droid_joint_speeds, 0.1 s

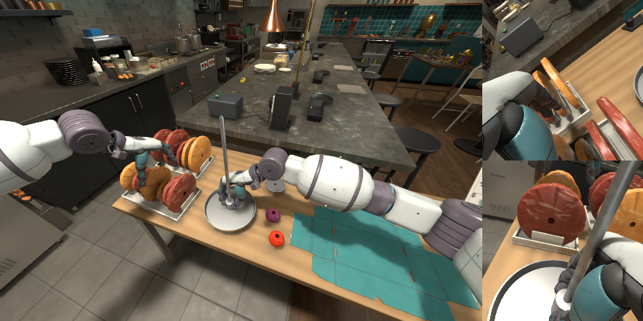R joints 89 35 -78 108 76 -52 12, 604 92 64, -25 15 -95, 49 87 1, 24, tips 22 36 153, 30 79 154, 5 81 154. L joints 88 81 -66 121 69 -53 24, 641 361 182, 1 0 -100, -94 35 -1, 119, tips 21 14 152, 30 -130 153, 6 -130 155. Torso joints 432. Base. Head 6 41. Camera 222 9 623, 75 8 -66, 10 -99 0

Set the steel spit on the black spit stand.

[0.00, 0.00, 0.00, 0.00, 0.00, 0.00, 0.00, 0.92, -0.014, 0.001, 0.000, 0.000, 0.000, 0.000, 0.000, -0.012, -0.003, 0.00, 0.00, 0.00, 0.00, 0.00, 0.00, 0.00, 0.00, 0.000, 0.000, 0.000, 0.000, 0.000, 0.000, 0.000, 0.000, 0.000, 0.000, 0.000, 0.000, 0.00, 0.00, 0.00]
